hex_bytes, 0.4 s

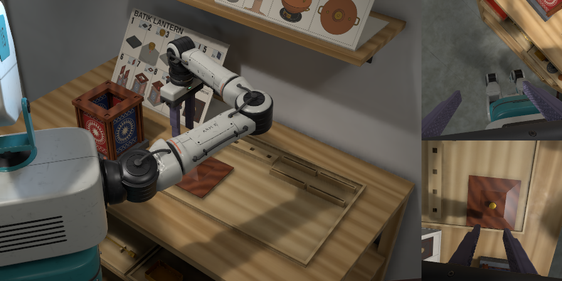R -67 1017 1355, 0 100 1, -62 1 -78, 47. L -542 780 1068, 0 100 0, 97 0 25, 128. Base. Camera 1991, 1 61 79, 100 -1 0

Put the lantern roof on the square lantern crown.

9E47DEA94800800800A12800800800800800800000800800800
